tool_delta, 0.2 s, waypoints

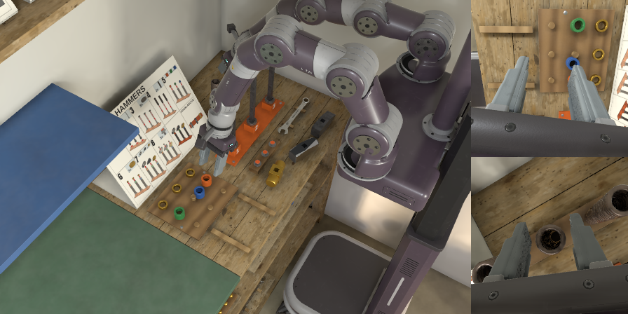R -16 1291 1426, -33 84 42, 79 0 62, 46. L -59 1195 911, -18 96 -19, -74 0 67, 46. Base. Camera 1452, 1 79 62, 100 -1 0

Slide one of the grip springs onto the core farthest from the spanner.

R496499506500500500500 L500500500 B500500500
